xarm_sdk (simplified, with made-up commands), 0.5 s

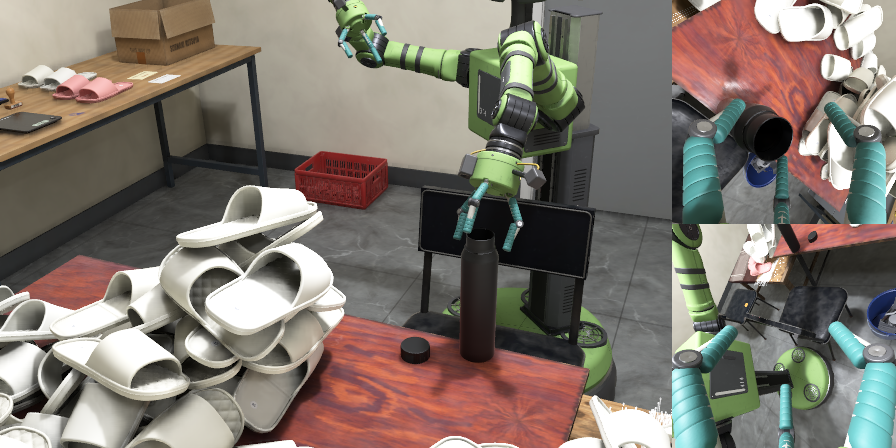R 424 -85 406, -9 82 -57, 99 3 -11, 102. L 527 671 246, 51 39 -77, 61 47 64, 92. Camera 1076 1669 826, -26 -86 -43, -95 31 -6
right.set_servo_cartesian([424.2, -84.7, 405.5, -169.2, -54.5, 83.1])
right.set_gripper_position(850)
left.set_servo_cartesian([527.2, 670.8, 246.0, 140.2, 0.1, 127.6])
left.set_gripper_position(767)

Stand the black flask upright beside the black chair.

left.set_servo_cartesian([527.1, 670.8, 246.0, 140.2, 0.0, 127.6])
left.set_gripper_position(330)
